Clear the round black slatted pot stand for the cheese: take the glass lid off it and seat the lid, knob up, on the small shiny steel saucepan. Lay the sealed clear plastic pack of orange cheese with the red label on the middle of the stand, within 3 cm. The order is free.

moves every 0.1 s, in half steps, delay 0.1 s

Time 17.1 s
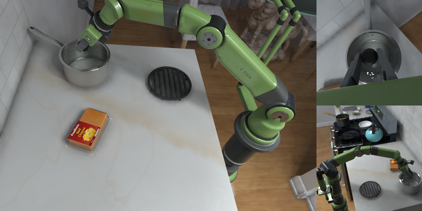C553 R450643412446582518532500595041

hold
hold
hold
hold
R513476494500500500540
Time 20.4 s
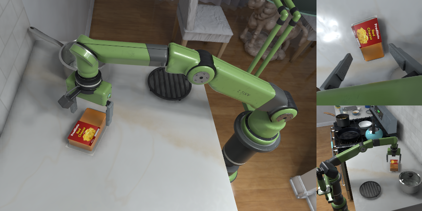C553 R470656345498600493404500528104

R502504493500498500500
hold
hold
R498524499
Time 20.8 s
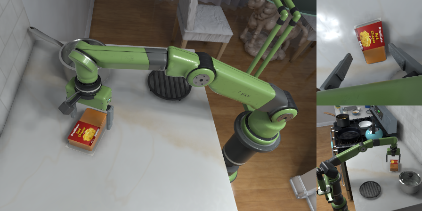C553 R470657344498600493404500527104

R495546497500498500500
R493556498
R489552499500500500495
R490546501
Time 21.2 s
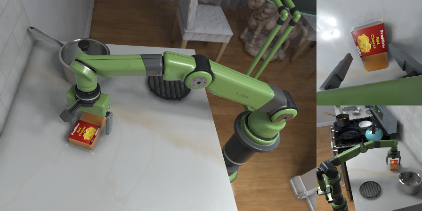C553 R469667344498600494403500526104

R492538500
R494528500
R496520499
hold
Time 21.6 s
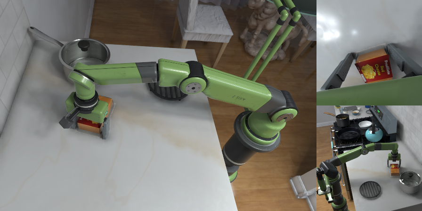C553 R467673344498600493404500526099

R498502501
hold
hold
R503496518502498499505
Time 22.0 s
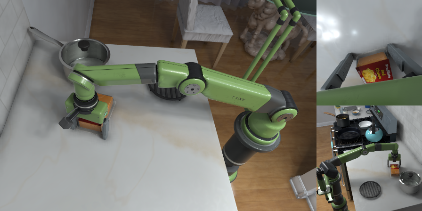C553 R467673344498600493404500526099

R507490538504496499500
R510490555506494498500
R512496561506492498500
R510500557506492498500
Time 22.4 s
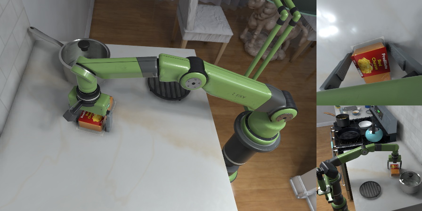C553 R469672354500600497402500522104

R508504548506492498495
R507508531
R504510520
hold
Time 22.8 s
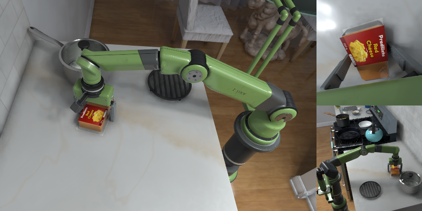C553 R470673361500600499402500519099

R501502502
hold
hold
hold
R500502500502500499500
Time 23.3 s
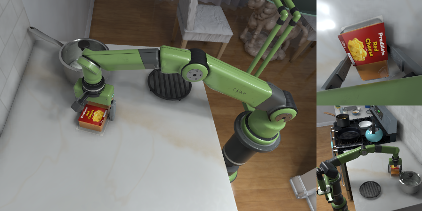C553 R470674362500600499402500519099

hold
hold
R502502499500502500490
hold
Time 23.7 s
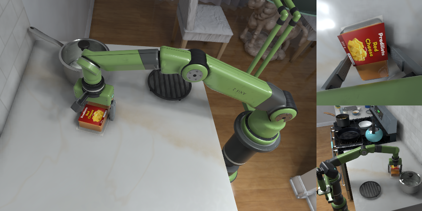C553 R470674362500600500402500519098

hold
hold
R500498500
R500482500
R505464503500500500496
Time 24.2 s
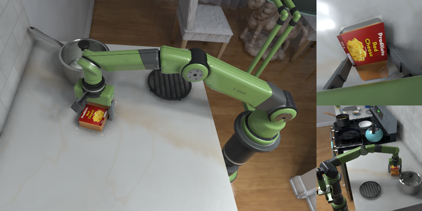C553 R471674362500600500402500519092

R521446515
R542444531500502500500
R565454546500506500500
R583470557500510500500
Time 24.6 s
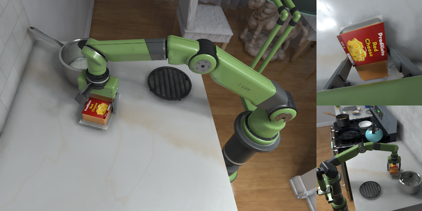C553 R479663368500600500402500521092

R590486559500512500500
R593494562499512498500
R591498561499512498500
R591498561499512498500
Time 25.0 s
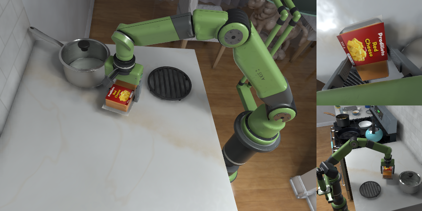C553 R498661381500600500404500530092

R593498562502512499500
R591498561502512499500
R591500561499512498500
R588502560499512498500
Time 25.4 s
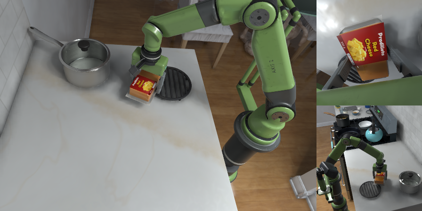C553 R517661394500600500408500538092

R580508554500510500500
R568512547502506499500
R552512537
R539510526499502498500
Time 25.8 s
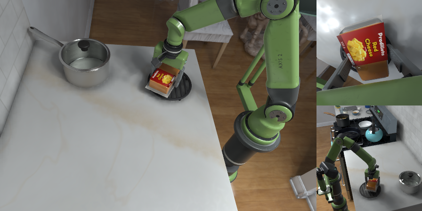C553 R532664404500600500410500543092

R520504513
R506500505
hold
hold
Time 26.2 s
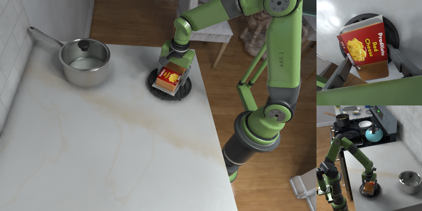C553 R535665406500600500410500543092

R500506500
R500514500
R500518500
R500516500
